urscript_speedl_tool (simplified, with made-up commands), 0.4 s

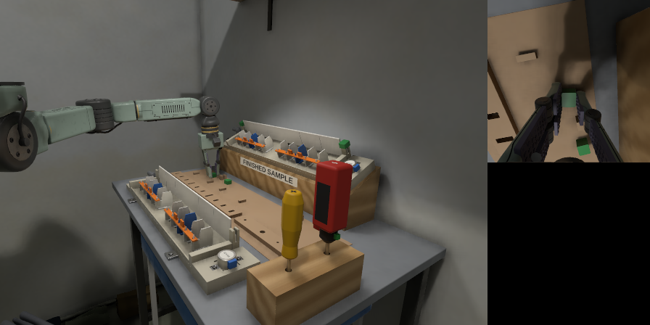R -113 317 1053, 5 100 2, 92 -6 38, 19. Base. Camera 339, 0 26 97, 100 -1 0

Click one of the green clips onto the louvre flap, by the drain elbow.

speedl(in_tool([0.000, 0.001, -0.026, 0.00, 0.00, 0.02]), a=5)
rq_move(234)
set_base([0.000, 0.000, 0.000])
